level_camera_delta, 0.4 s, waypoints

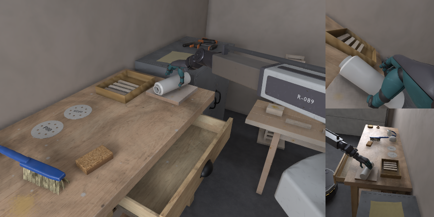R 55 507 1118, -22 95 24, -64 -32 70, 83, tips 15 -1 122, 21 97 121, 4 96 123, -12 97 120, -28 96 101. Camera 1470, 0 52 85, 100 0 0

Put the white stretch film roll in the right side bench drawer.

R494526506500500500494t500503500i500496501m500497500r500498500l500497501
